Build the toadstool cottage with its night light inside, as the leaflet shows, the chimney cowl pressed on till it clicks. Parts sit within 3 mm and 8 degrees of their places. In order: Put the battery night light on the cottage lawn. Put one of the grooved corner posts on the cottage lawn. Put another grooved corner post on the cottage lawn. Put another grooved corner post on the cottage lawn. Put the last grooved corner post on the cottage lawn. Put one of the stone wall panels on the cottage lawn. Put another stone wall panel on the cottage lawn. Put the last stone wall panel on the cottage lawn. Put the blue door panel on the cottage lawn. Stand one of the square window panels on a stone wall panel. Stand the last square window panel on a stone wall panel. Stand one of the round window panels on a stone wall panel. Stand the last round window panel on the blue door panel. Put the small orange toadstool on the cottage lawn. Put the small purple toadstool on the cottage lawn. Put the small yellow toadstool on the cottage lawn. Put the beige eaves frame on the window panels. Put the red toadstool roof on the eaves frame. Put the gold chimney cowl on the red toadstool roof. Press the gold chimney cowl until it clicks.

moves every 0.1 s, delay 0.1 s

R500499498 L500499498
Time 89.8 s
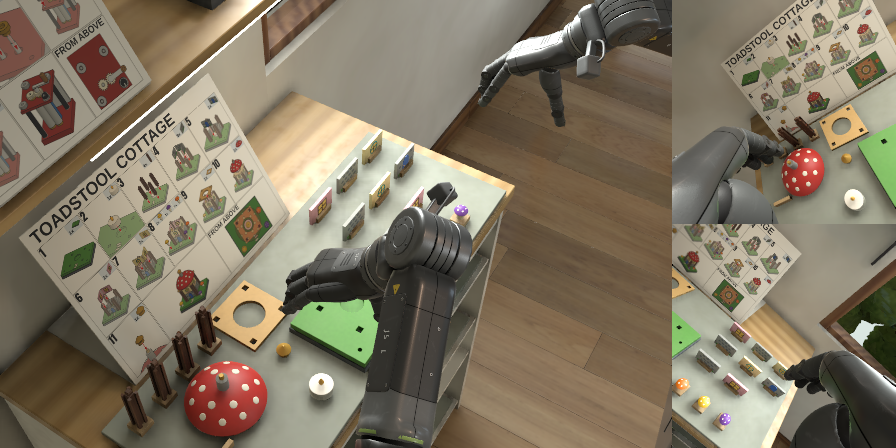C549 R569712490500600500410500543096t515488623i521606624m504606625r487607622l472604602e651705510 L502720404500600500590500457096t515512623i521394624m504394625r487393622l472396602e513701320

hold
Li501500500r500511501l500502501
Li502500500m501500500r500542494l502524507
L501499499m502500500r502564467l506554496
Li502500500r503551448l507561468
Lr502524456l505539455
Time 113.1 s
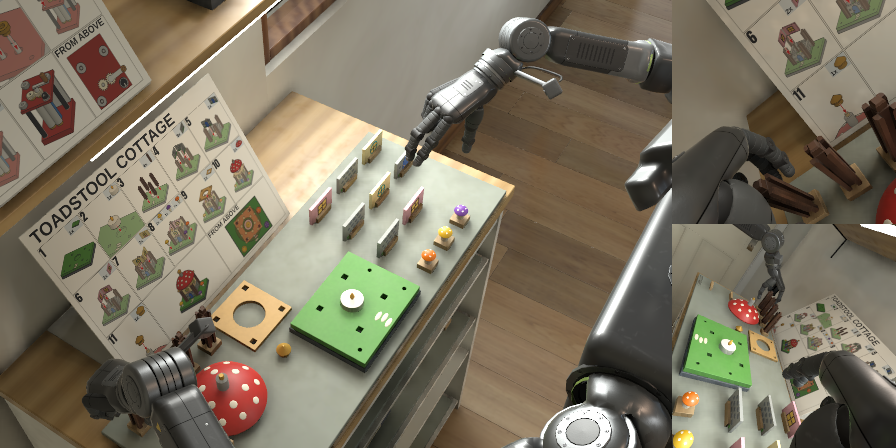C549 R543745500474595483420469448096t515488623i524605624m506606625r490540566l479539560e648721517 L426772397500600501584500446038t515480625i524427626m506427626r490460566l479461560e492729319

Lt500496500i500506500m500506500
Lt500496500i500506500m500506500
Lt500495500i500507500m500506500
Lt500495500i500507500m500506500
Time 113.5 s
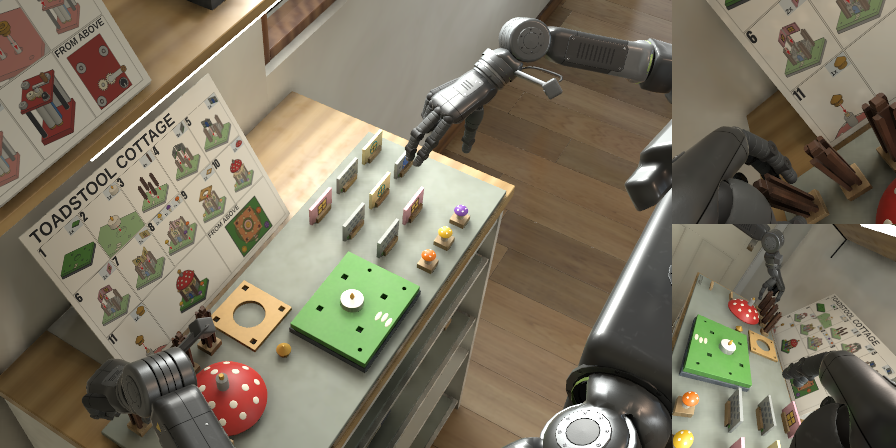C549 R543745500474595483420469448096t515488623i524605624m506606625r490540566l479539560e649721517 L426772397500600501584500446027t515476625i524434626m506434626r490460566l479461560e492729319

Lt500495500i500507500m500506500
Lt500495500i500507500m500506500
Lt500495500i500507500m500506500
Lt500497499i499502499m500506499
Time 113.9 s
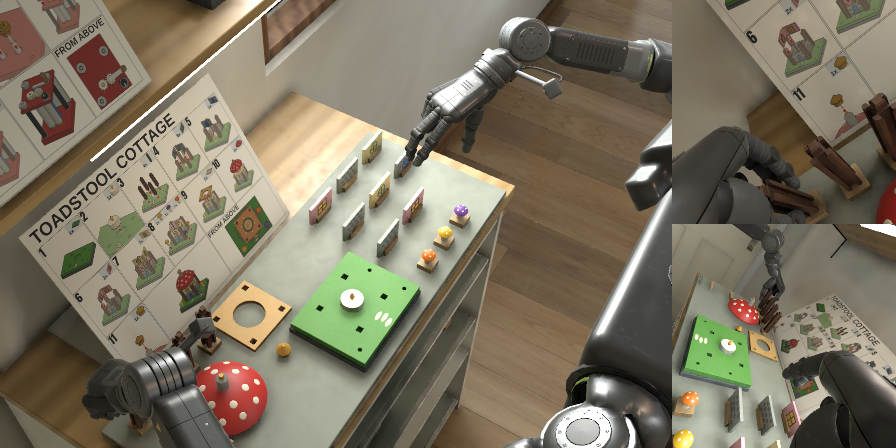C549 R543745500474595483420469448096t515488623i524605624m506606625r490540566l479539560e649721517 L426772397500600501584500446015t515471625i525441626m506441626r490460566l479461560e492729319

Lt500496499i499504499m500502499
Lt500492498i499505498m500503498r500500499l500500499
Lt501487497i499507498m500504497r500500497l501500497
Lm500505497
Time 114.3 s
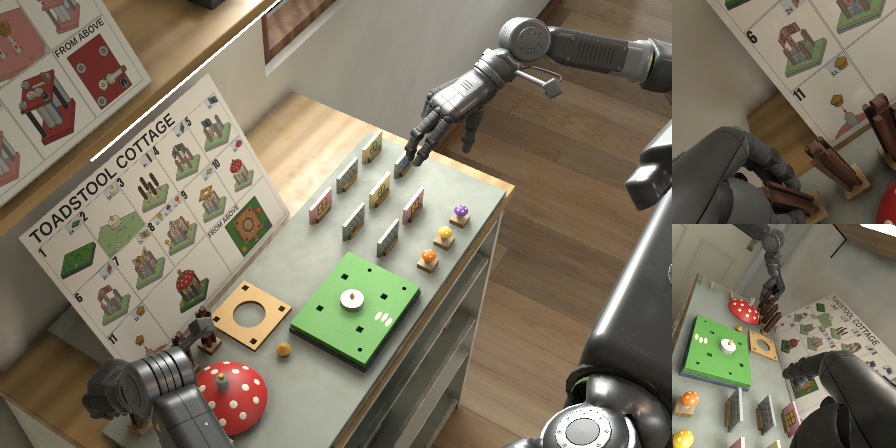C549 R543745500474595483420469448096t515488623i524605624m506606625r490540566l479539560e649721517 L426772397500600501584500446013t516470625i524442626m506442626r490460564l478461559e492729319

L501498499r500500497
L501491499t500489497r500500497l501500498
L501482499l501500498
L501471500r500500497l500500498
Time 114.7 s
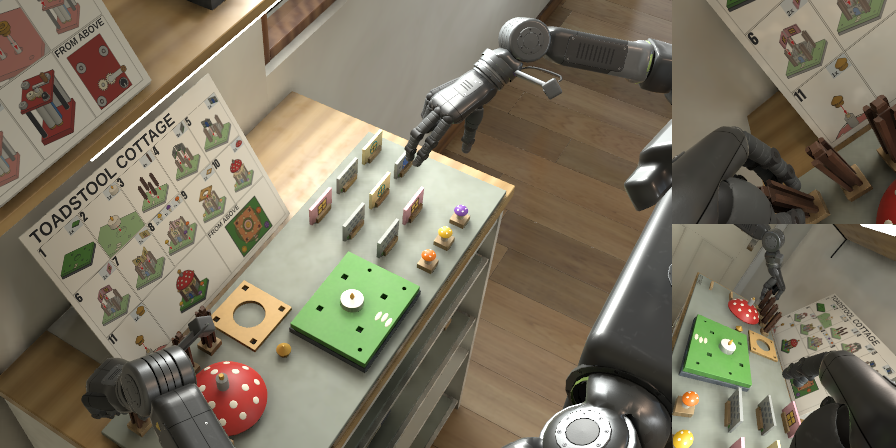C549 R543745500474595483420469448096t515488623i524605624m506606625r490540566l479539560e649721517 L426769397500600501584500446013t515470625i524442626m507442625r490460561l479461556e492728319

L501464500t501491497m499505498r500499497l500500498
L501454500t501492498i499505498m499504498l500500498
L502447500t502492498r500499498l500499498
L512453507r500499499
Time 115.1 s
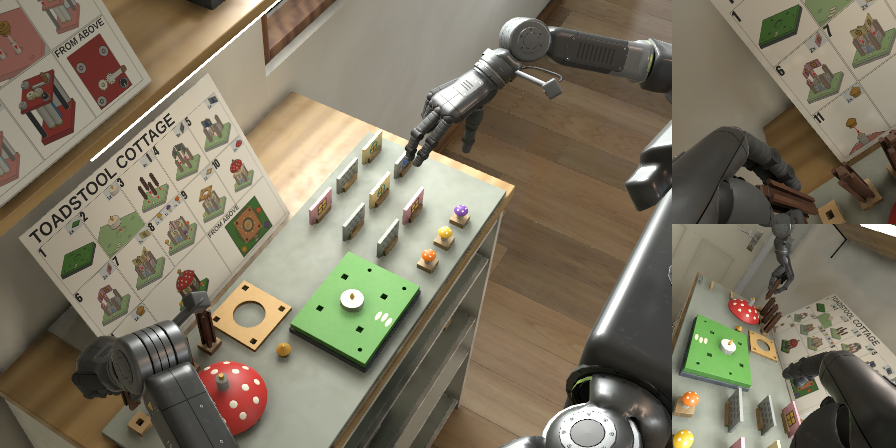C549 R543745500474595483420469448096t515488623i524605624m506606625r490540566l479539560e649721517 L427752397500600501584500446013t514470624i524443626m506442625r490459558l479460553e490722320

L523466516m500503499
L535484525499500500500
L543497531t502490497i498506498m500504499r499499499l500499499e497499510
L548505534t502489497m500505498
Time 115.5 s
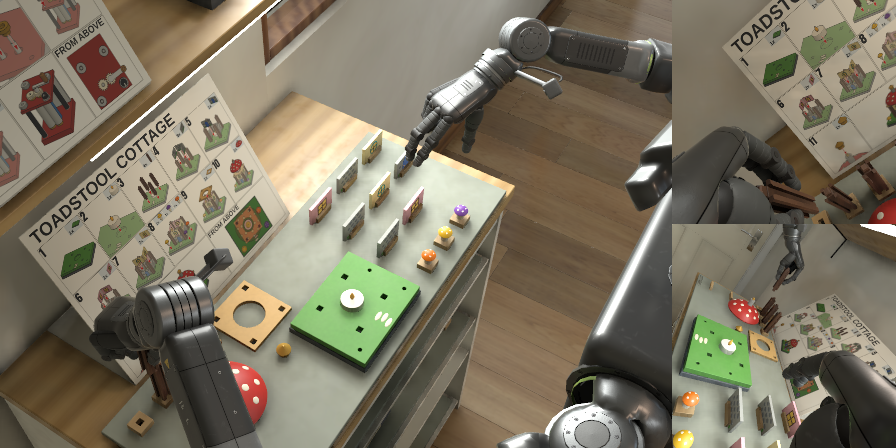C549 R543745500474595483420469448096t515488623i524605624m506606625r490540566l479539560e648721517 L439744406500600500584500446013t515470624i524442626m506442625r490458557l478459552e489720324

L548505534l500499499
L547506534t502489497i499507498r500499499
L548506534
L548506534
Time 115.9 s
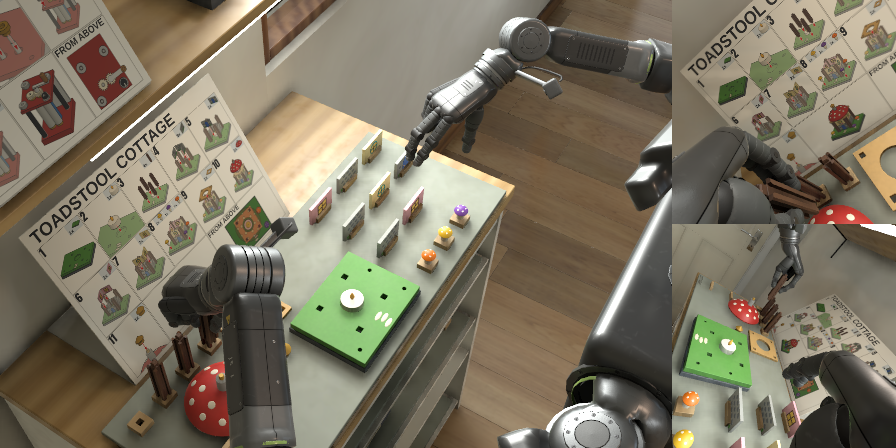C549 R543745500474595483420469448096t515488623i524605624m506606625r490540566l479539560e648721517 L456746419500600500584500446012t515469624i524442626m506442625r490457556l478458551e488721329

L548506534
L547506534e499504535
L547506533e501503538
L546507532e503505539
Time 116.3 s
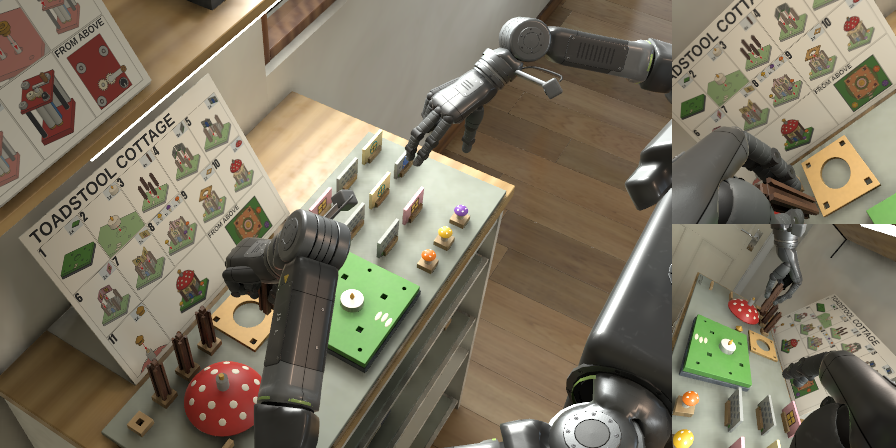C549 R543745500474595483420469448096t515488623i524605624m506606625r490540566l479539560e649721517 L477749435500600500584500446012t515469624i525443626m506442625r490457556l478458551e487724347

L544510530e505508539
L533517523t502491498i498506498e506510529
L522524515t502492498i498505498m500503499
L510528506
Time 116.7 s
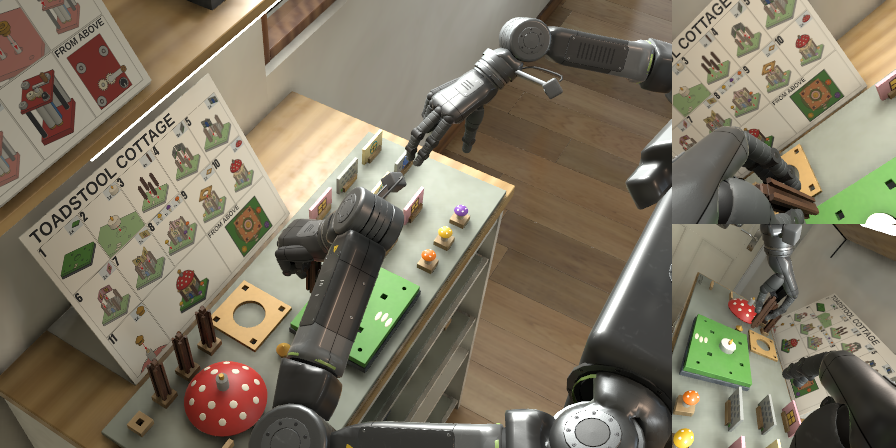C549 R543745501474595483420469448096t515488623i524605624m506606625r490540566l479539560e648721517 L491756446500600500584500446012t515470624i524442626m506442625r490457556l478458551e489728359

L504528501
L500517498r500500501
L500506498
hold
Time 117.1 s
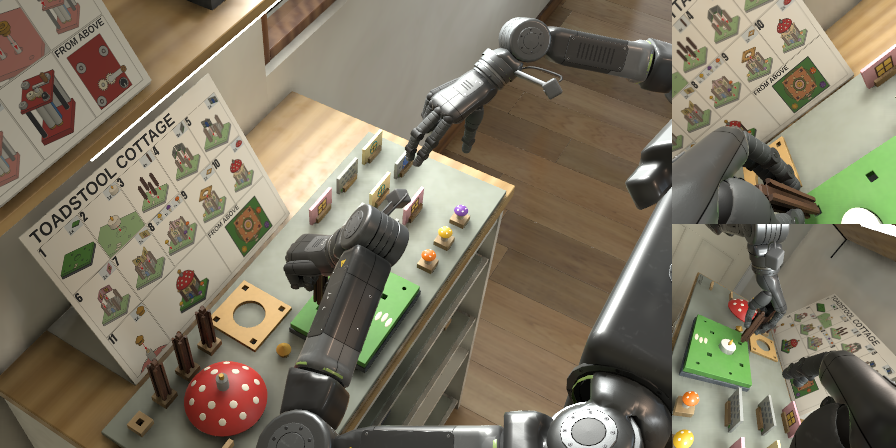C549 R543745500474595483420469448096t515488623i524605624m506606625r490540566l479539560e648721517 L492764446500600500584500446013t515470624i524442626m506442626r490457557l478458551e491733358

hold
L500499499500499500500
L499500498500495499500
L497501498499490498500
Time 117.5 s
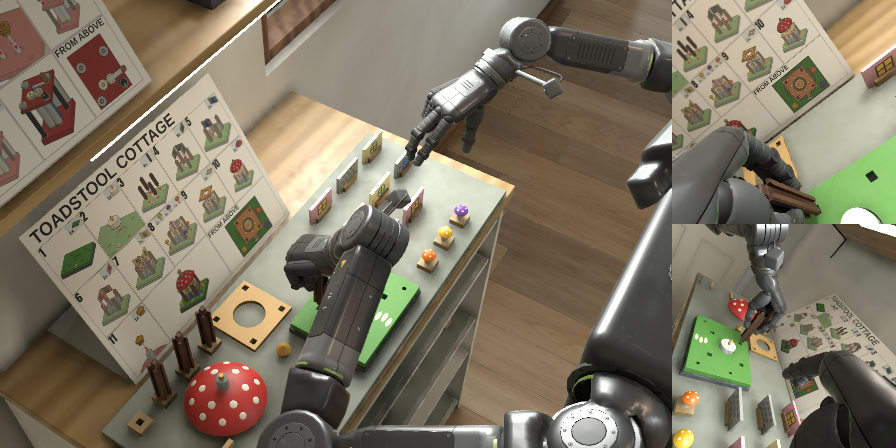C549 R543745500474595483420469448096t515488623i524605624m506606625r490540566l479539560e649721517 L492764446501600500586499448013t515470624i524442626m506442626r490457557l478458551e491733359

L498502499499491498500
L499502499499496499500
L500502499
L500502498
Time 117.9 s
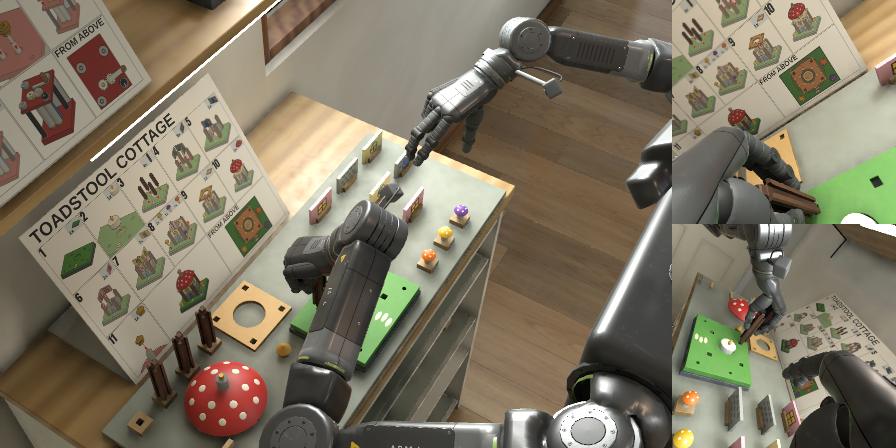C549 R543745500474595483420469448096t515488623i524605624m506606625r490540566l479539560e648721517 L492766446503600498589497455013t515470624i524442626m506442626r490457557l478458551e491734361

L500502498
L500502498
L500503499
L501505499
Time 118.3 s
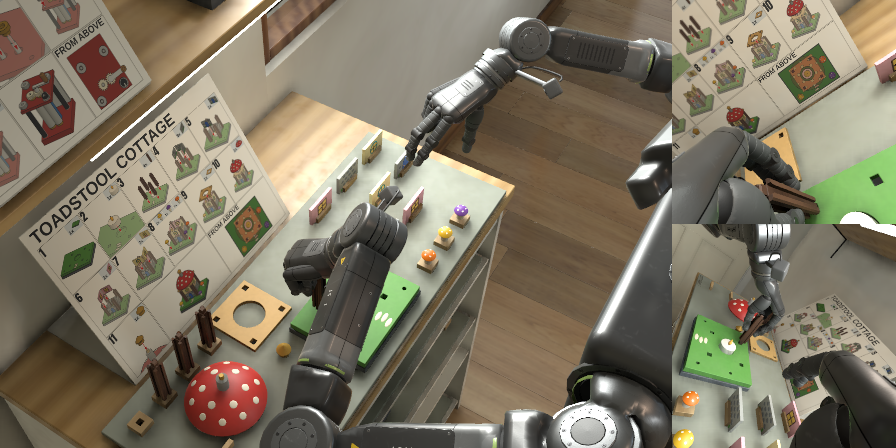C549 R543745500474595483420469448096t515488623i524605624m506606625r490540566l479539560e648721517 L492767446503600498589497455013t515470624i524442626m506442626r490457557l478458551e492734360

L501506499
L501505499
L500503498
hold
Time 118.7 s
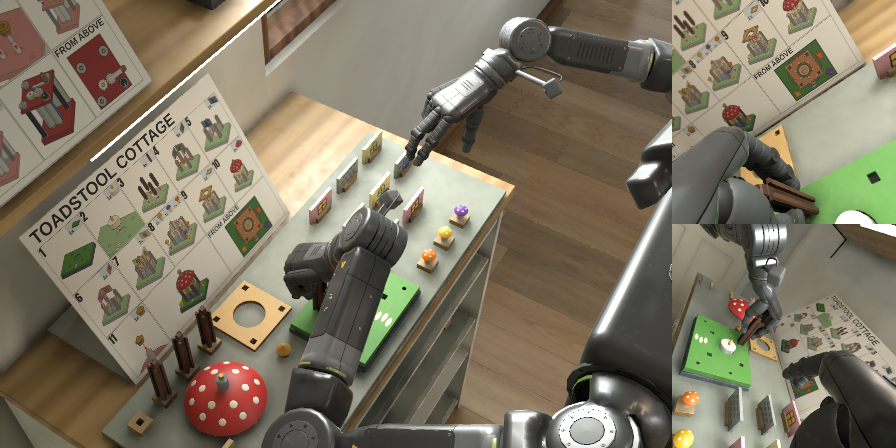C549 R543745500474595483420469448096t515488623i524605624m506606625r490540566l479539560e648721517 L492769446503600498589497455013t515470624i524442626m506442626r490457557l478458551e492736360

hold
Lt501493499i500505499
Lt501497499i500502499m500501499
Lt500501500i499500500m500499500
Lt500501500i499499500
Lt500502500i499498500m500498500
Lt500502500i500497500m500497500
Lt500504500i500495500m500495500
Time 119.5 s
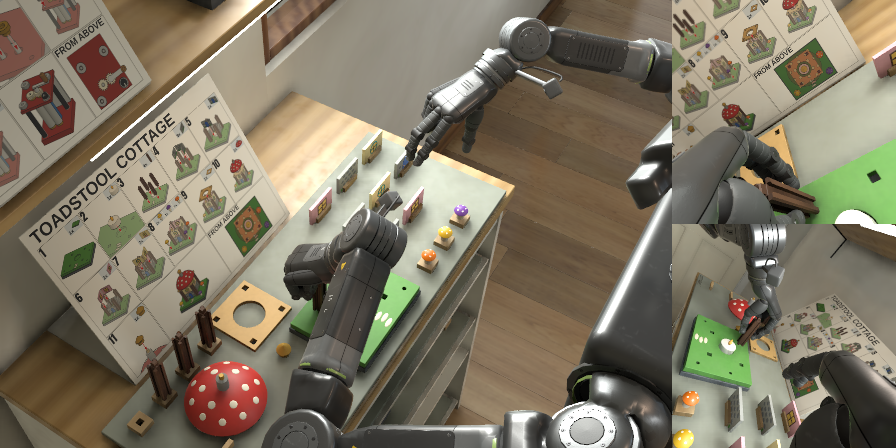C549 R543745500474595483420469448096t515488623i524605624m506606625r490540566l479539560e648721517 L492770446503600498589497455017t515472624i523440626m506440625r490457557l478458551e492736360

Lt500506500i500490500m500491500r500502503l500500503
Lt500504500r500501503l501502505
Lt500501500r500503504l500501503
Li500499500r500501506l501502505
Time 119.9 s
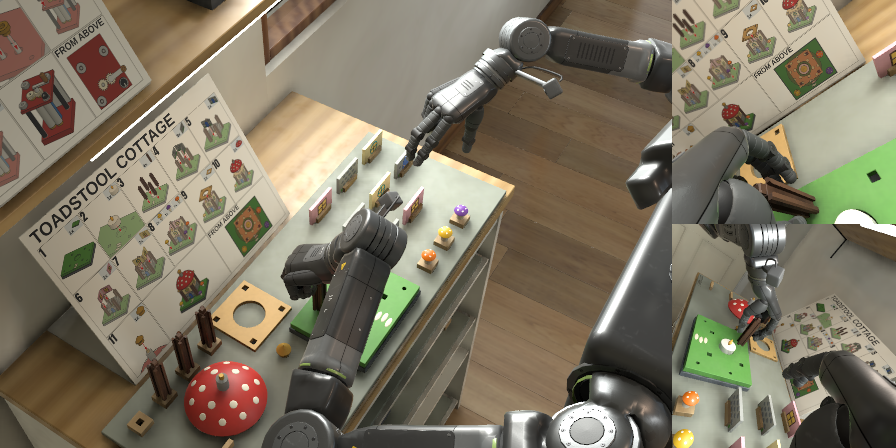C549 R543745500474595483420469448096t515488623i524605624m506606625r490540566l479539560e648721517 L492770446503600498589497455031t515477624i523430626m506431625r490459560l478460555e492736360

hold
L500498499
L500489499r500500502
L500477499l500500501e496487504
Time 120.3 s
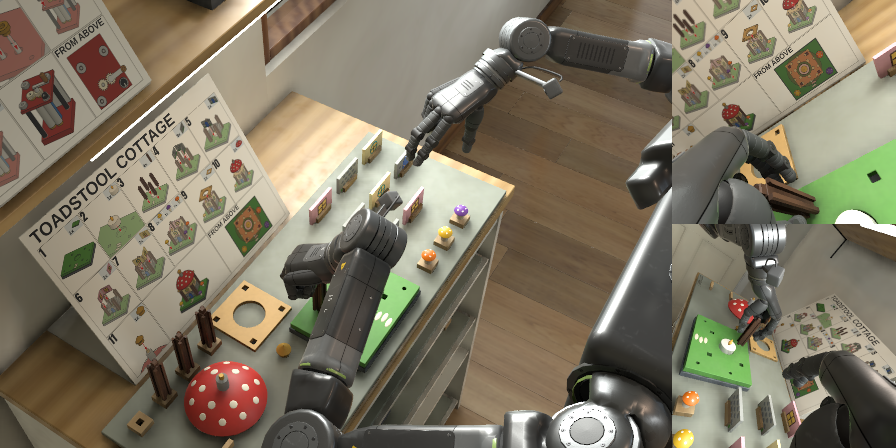C549 R543745500474595483420469448096t515488623i524605624m506606625r490540566l479539560e648721517 L492768446503600498589497455031t515476624i523431626m506431625r490460565l479461559e492735360

L501468499e495482506
L500465499
L497464497
L492465493
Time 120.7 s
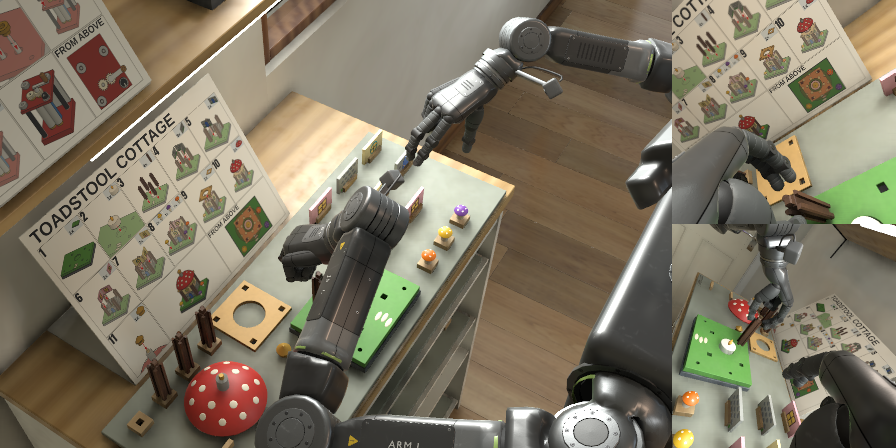C549 R543745500474595483420469448096t515488623i524605624m506606625r490540566l479539560e648721517 L491755446503600499589497455031t515476624i523431626m506431625r490460566l478461560e490728362

L478473484500501500500
L463485474500502500500
L453495468501503501500
L450500467e496497459
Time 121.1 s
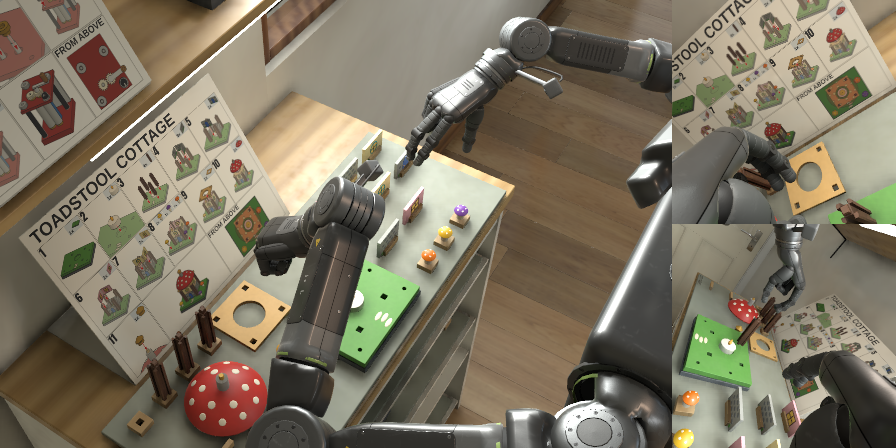C549 R543745500474595483420469448096t515488623i524605624m506606625r490540566l479539560e648721517 L478748437502600499588497453031t515476624i523431626m506431625r490460566l478461560e487725352

L451501468501502501500e498496461
L451501467500503501500e500496464
L451501467500503501500e501497467
L450501467501502501500
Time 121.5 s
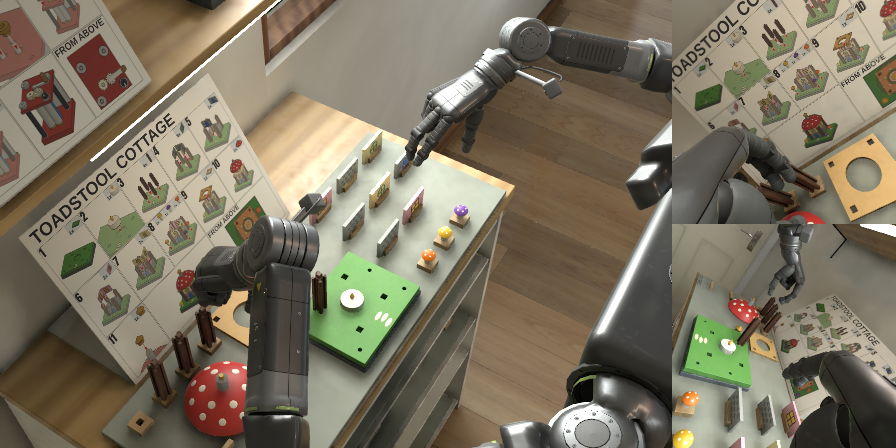C549 R543745500474595483420469448096t515488623i524605624m506606625r490540566l479539560e649721517 L458749424501600499586498450031t515476624i523431626m506431625r490460566l478461560e487723337

L452501468501502501500
L452502467501502501500
L460508473501502501500
L470516479501502501500
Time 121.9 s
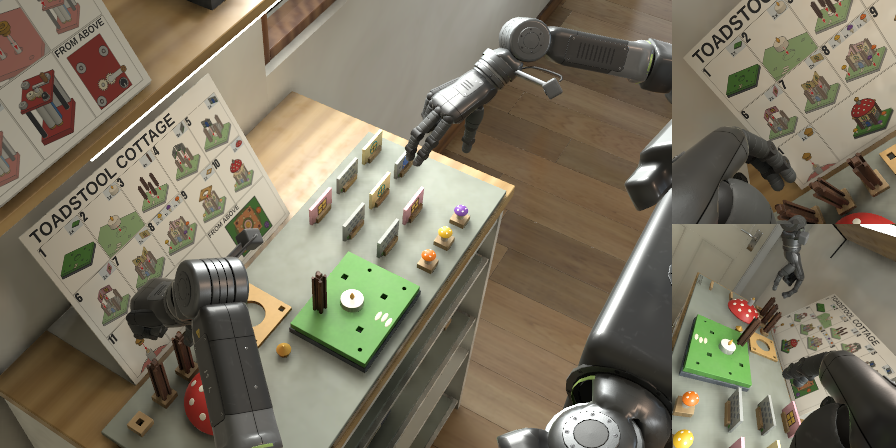C549 R543745500474595483420469448096t515488623i524605624m506606625r490540566l479539560e649721517 L439750412500600500585500447031t515476624i523431626m506431625r490460566l478461560e488723328

L482525488
L492532494
L499533498
L501529499e503509497
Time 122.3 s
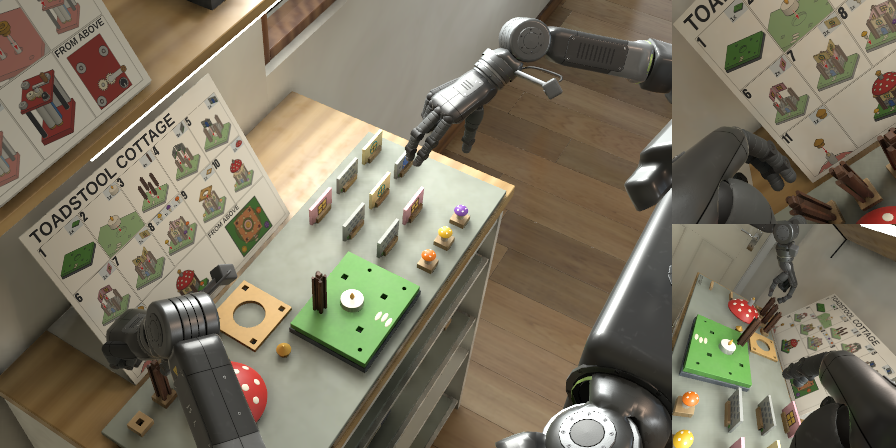C549 R543745500474595483420469448096t515488623i524605624m506606625r490540566l479539560e649721517 L434763409500600500584500446031t515476624i523431626m506431625r490460566l478461560e490728326

L501524500
L501522499
L501515499
hold
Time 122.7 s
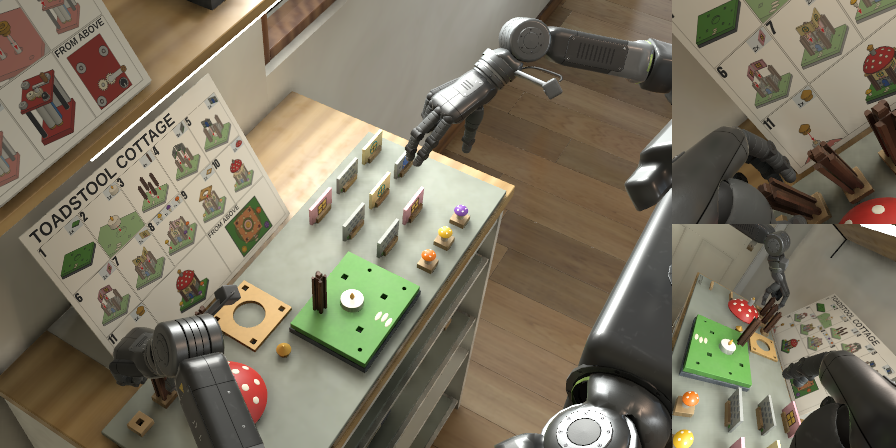C549 R543745500474595483420469448096t515488623i524605624m506606625r490540566l479539560e649721517 L434772409500600500584500446031t515476624i523431626m506431625r490460566l478461560e491730325

hold
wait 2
Lt500498500i500504500m500502500
Lt500495500i500507500m500505500
Lt500495500m500505500
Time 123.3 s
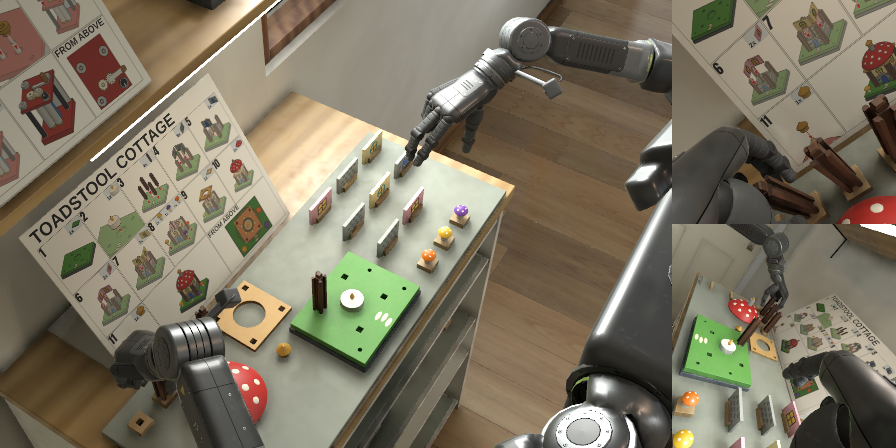C549 R543745500474595483420469448096t515488623i524605624m506606625r490540566l479539560e649721517 L434772409500600500584500446028t515475624i523433626m506432625r490460566l478461560e491731325

Lt500495500i500507499m500505500
Lt500495500i500507500m500505500
Lt500496500i500506500m500505500
Lt500501500i500501500m500506500
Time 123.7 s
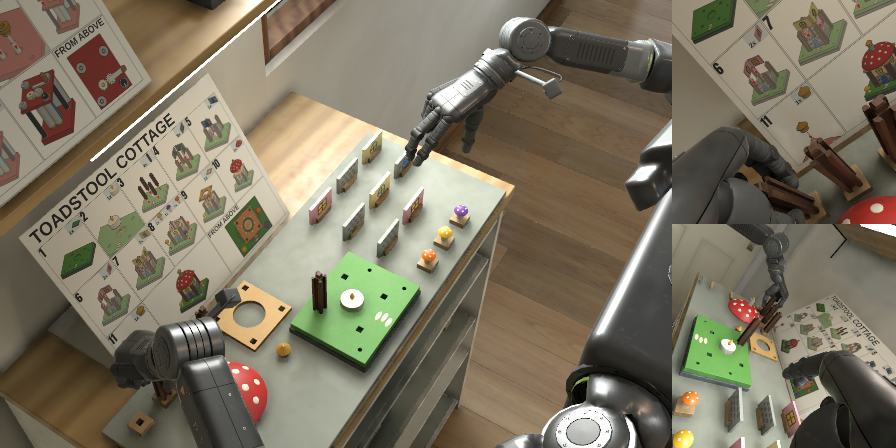C549 R543745500474595483420469448096t515488623i524605624m506606625r490540566l479539560e649721517 L434772409500600500584500446016t515470625i524440626m506438626r490460566l478461560e491731325

L501500499t500501500i500500499m500506500
Lt500495499i500505499m500501499
Lt501488497i499507498m500501498r500500498l500500499
L501499499t501485496i499508498m499503498r500500497l501500497
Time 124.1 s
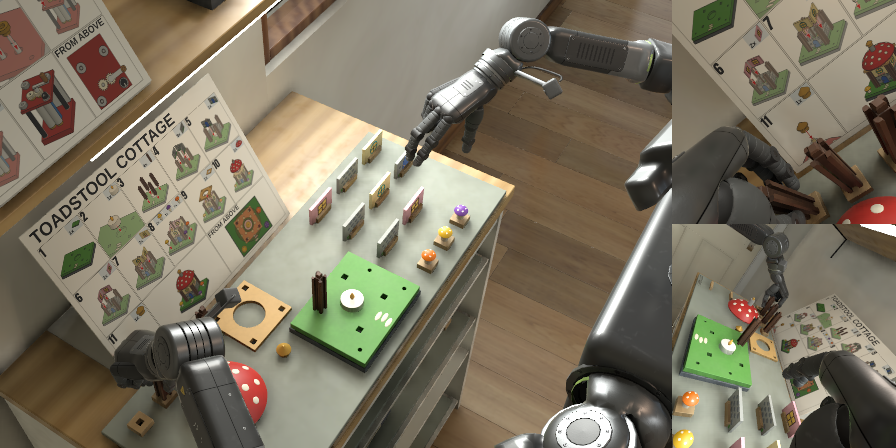C549 R543745500474595483420469448096t515488623i524605624m506606625r490540566l479539560e649721517 L434772409500600500584501446015t515471625i524441626m507442626r490460566l478461560e491731325

L501493499m499504498
L501484499i498508497r500500497l501499497
L500471499t501488497i498509497r500500497l501499497
L501462499
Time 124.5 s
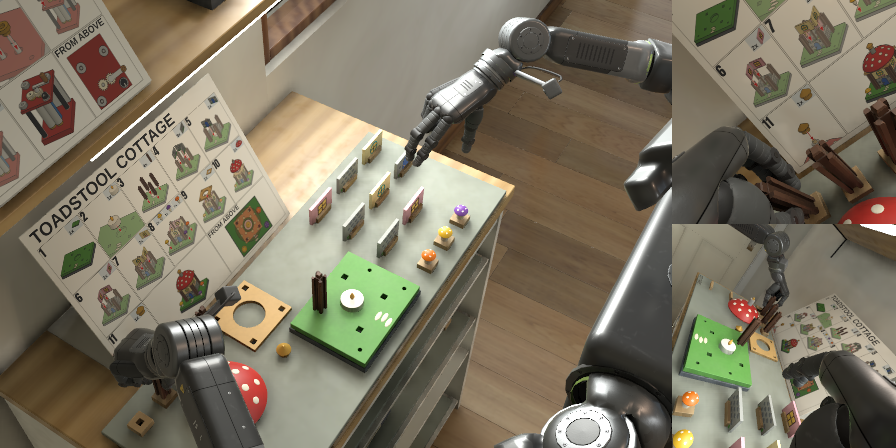C549 R543745500474595483420469448096t515488623i524605624m506606625r490540566l479539560e649721517 L434769409500600500584500446012t515468624i524442626m506441625r490460562l479460556e491729325

L501453499r500500497l500500498
L502447500
L512454504r500499497l500500498
L526469509e497486503
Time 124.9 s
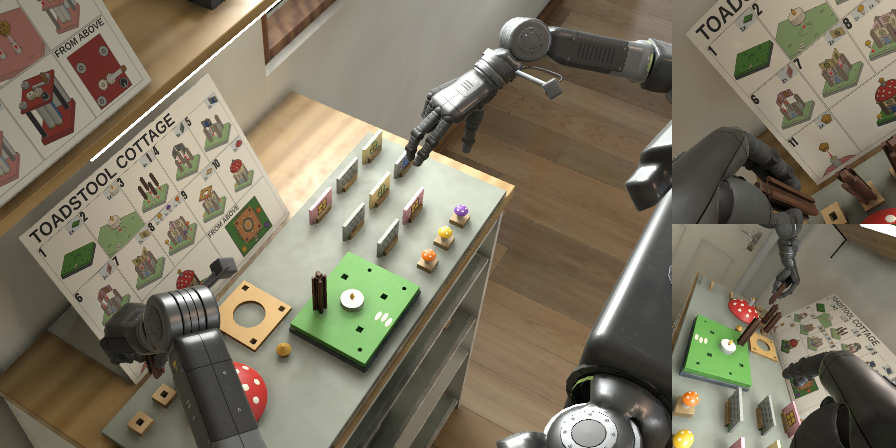C549 R543745500474595483420469448096t515488623i524605624m506606625r490540566l479539560e649721517 L434749409499600501584501446012t514468624i524442626m506441625r490460559l479460554e488722327

L541489514
L550502517r500499498l500499499
L555512518
L556513519
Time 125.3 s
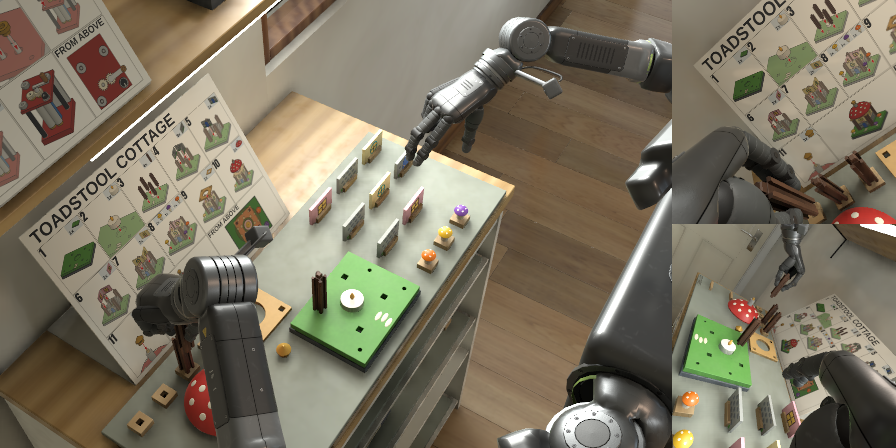C549 R543745500474595483420469448096t515488623i524605624m506606625r490540566l479539560e649721517 L451746415499600501584501446012t514468624i524442626m506441625r490459557l479459552e489722328

L555513519t503488497i498509497r499498499l500499499
L556513519
L555512519e499508523
L555512519
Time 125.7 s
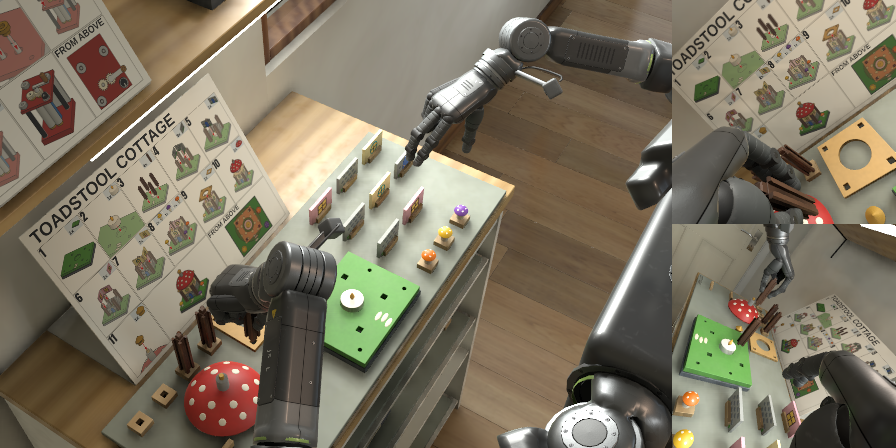C549 R543745500474595483420469448096t515488623i524605624m506606625r490540566l479539560e649721517 L474752424499600501584501446012t514469625i524442626m506441625r490457556l478458551e488727335

L554512518
L554513518
L552514517
L549514517
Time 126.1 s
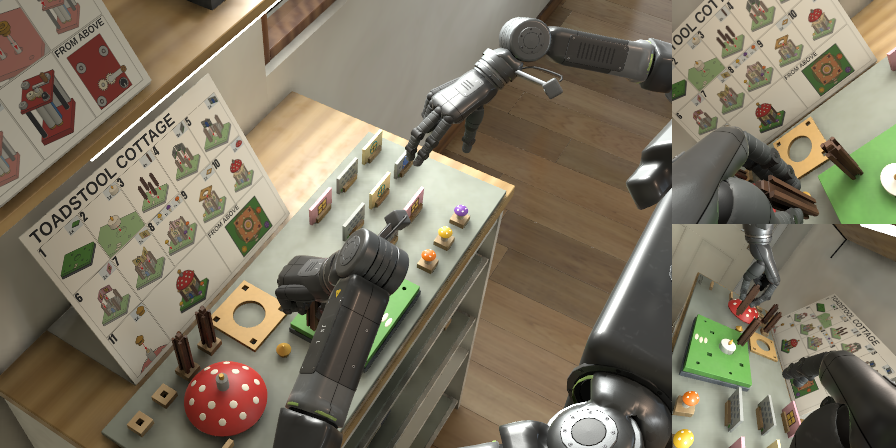C549 R543745500474595483420469448096t515488623i524605624m506606625r490540566l479539560e649721517 L496757432499600501584501446012t515468625i524442626m506442625r490457556l478458551e489732349

L535515511
L519515505e504507513
L506511500
L501504499
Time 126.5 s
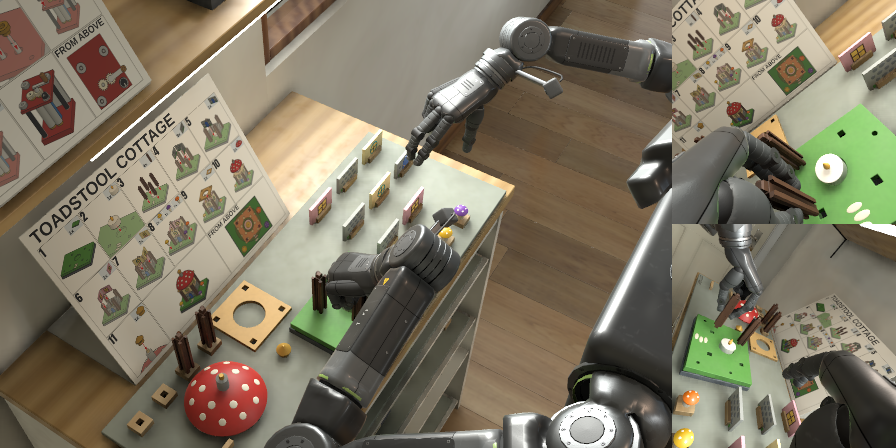C549 R543745500474595483420469448096t515488623i524605624m506606625r490540566l479539560e648721517 L508764436499600500584501446012t515468625i524442626m506442625r490457556l478458551e491736356

hold
hold
hold
L500500499500496500500
